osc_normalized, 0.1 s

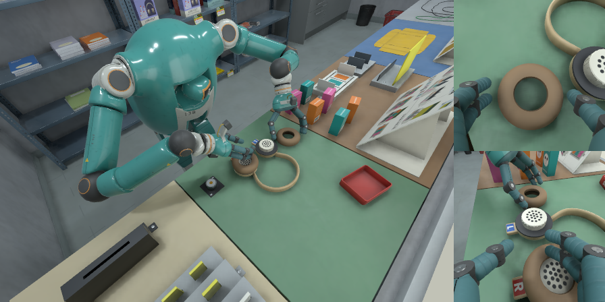R 434 -26 72, 18 81 -56, 98 -20 4, 40, tips 0 -29 145, 12 28 147, -12 28 147. L 481 162 28, 50 -31 -81, -53 -85 0, 98, tips 0 58 145, 12 -57 147, -12 -57 147. Base. Camera 775 -363 578, -54 41 -74, 68 73 -10

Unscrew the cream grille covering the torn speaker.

[0.000, 0.000, 0.000, 0.000, 0.000, 0.000, 0.25, 0.000, 0.000, 0.000, 0.000, 0.000, 0.000, 0.000, 0.000, 0.000, 0.000, -0.014, 0.062, 0.040, -0.013, -0.053, -0.38, 0.000, -0.062, 0.001, 0.000, 0.044, 0.001, 0.000, 0.046, 0.001, 0.000, 0.000, 0.000]
